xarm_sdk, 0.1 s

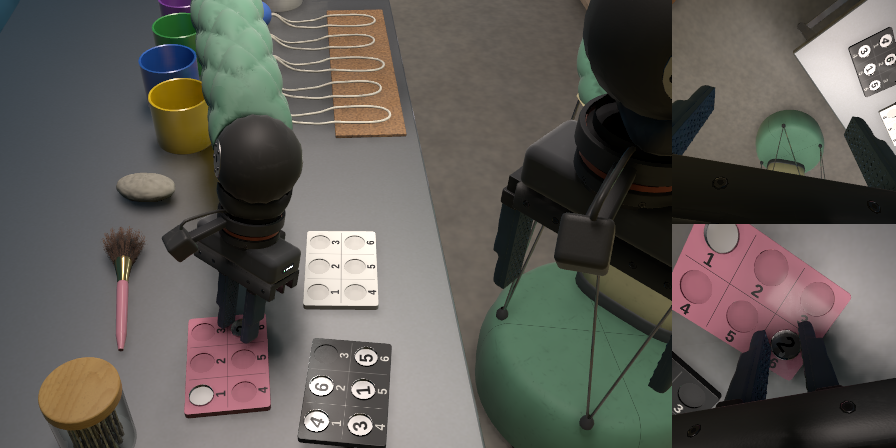R 881 -109 873, 25 4 -97, 16 -99 0, 25. L 832 240 1145, 0 0 -100, 0 -100 0, 110. Camera 1169 360 1516, -50 -54 -67, -73 68 0
right.set_servo_cartesian([881.2, -108.9, 872.6, 179.8, -14.9, 9.0])
right.set_gripper_position(194)
left.set_servo_cartesian([832.3, 239.8, 1144.6, -179.9, 0.1, 0.1])
left.set_gripper_position(850)

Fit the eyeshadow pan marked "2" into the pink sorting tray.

right.set_servo_cartesian([881.2, -108.7, 873.0, 179.7, -14.9, 9.0])
right.set_gripper_position(272)
left.set_servo_cartesian([832.2, 239.8, 1144.8, -179.9, 0.0, 0.1])
